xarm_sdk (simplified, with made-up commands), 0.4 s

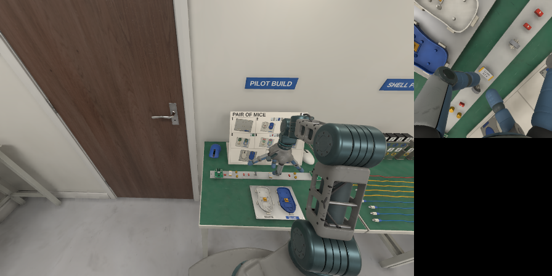R 479 -263 72, -1 0 -100, 95 -32 -1, 20, tips 0 -20 157, 124 0 138, 0 19 158, -124 0 138. Base. Camera 25 151 708, 76 -11 -64, -15 -99 0
arm.set_servo_cartesian([479.2, -262.9, 71.6, -179.6, 0.1, 71.4])
arm.set_gripper_position(106)
arm.move_thumb(0.0, -19.6, 157.3)
arm.move_index(123.7, 0.0, 138.1)
arm.move_middle(0.0, 19.5, 157.6)
arm.move_ring(-124.2, 0.0, 138.0)
base.move(0.0, 0.0, 0.0)

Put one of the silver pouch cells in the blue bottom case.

arm.set_servo_cartesian([485.8, -263.3, 66.4, -180.1, 0.0, 71.0])
arm.set_gripper_position(105)
arm.move_index(124.0, 0.0, 137.8)
arm.move_middle(0.0, 19.1, 157.6)
arm.move_ring(-123.9, 0.0, 138.2)
base.move(0.1, 0.0, 0.0)
